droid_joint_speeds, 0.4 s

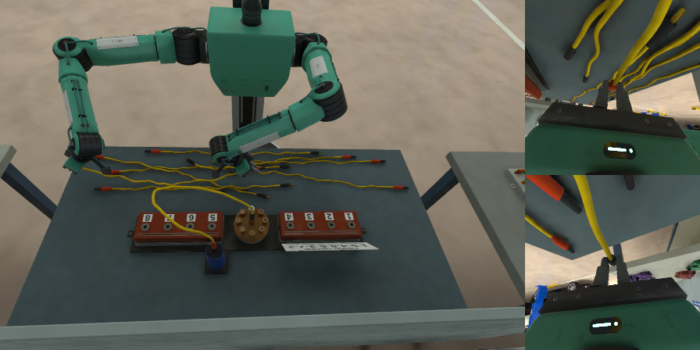R joints 99 77 -113 100 59 -100 -50, 485 -647 70, -17 -60 -79, 96 -28 1, 14. L joints 102 -1 -117 88 112 -101 11, 487 16 68, -21 58 -79, -94 -33 0, 14. Torso joints 577. Base. Camera 1135 -39 945, -58 8 -81, 4 100 7

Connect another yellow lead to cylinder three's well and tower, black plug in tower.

[0.28, 0.24, 0.33, -0.01, 0.75, 0.04, -0.33, 1.00, 0.27, 0.66, 0.32, 0.65, -0.15, 0.54, 0.06, 1.00, -0.001, 0.000, 0.000, 0.000]
